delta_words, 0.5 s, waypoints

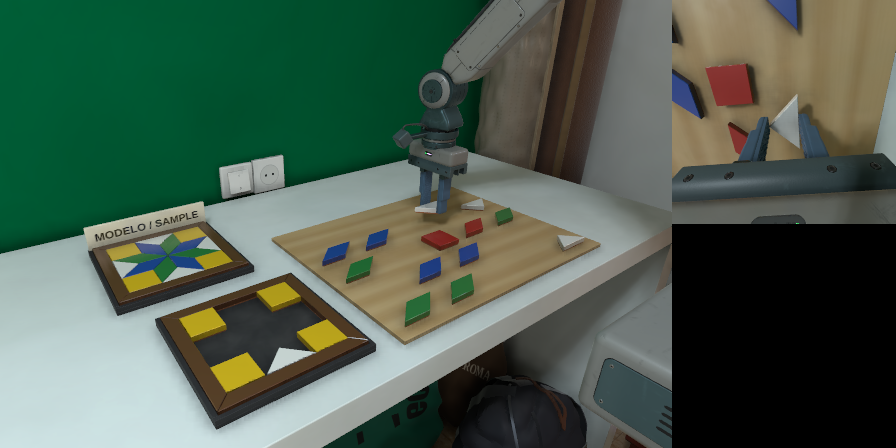R 194 361 874, 1 100 0, -57 1 82, 34. Base. Camera 418, 0 42 91, 100 0 0

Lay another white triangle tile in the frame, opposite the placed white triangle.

R left 141 up 1 near 122 tipaway 0 close 3 B500500500
